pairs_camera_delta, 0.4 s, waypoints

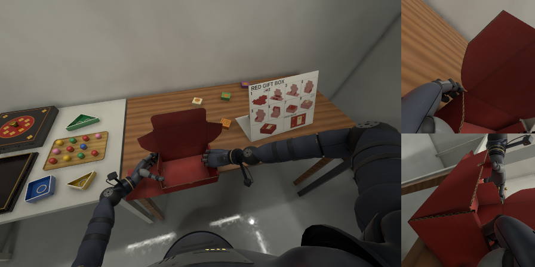R 50 131 749, -21 11 97, -97 11 -22, 17, tips 15 34 123, 20 67 125, 4 66 125, -13 64 121, -28 64 110. L -171 140 697, 96 -9 26, 25 65 -72, 96, tips 15 24 116, 21 -118 117, 4 -119 118, -13 -119 114, -28 -116 93. Base. Head -9 52. Camera 1486, 0 -62 -78

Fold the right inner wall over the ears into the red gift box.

R: position x=+2 y=+0 z=+2 grip=-17 thumb thumb_x=+5 thumb_y=+28 thumb_z=-12 index index_x=+0 index_y=-20 index_z=-7 middle middle_x=+0 middle_y=-12 middle_z=-5 ring ring_x=+1 ring_y=-5 ring_z=-1 little little_x=+0 little_y=-2 little_z=+0 | L: position x=+0 y=+0 z=+0 rotation rx=+0.1 ry=+0.0 rz=+0.0 thumb thumb_x=-2 thumb_y=+0 thumb_z=+0 ring ring_x=+0 ring_y=-1 ring_z=+0 little little_x=+0 little_y=+0 little_z=+0 | base forward=+0 left=+0 turn_left=+0.0 | head pan=+0.2 tilt=+0.0
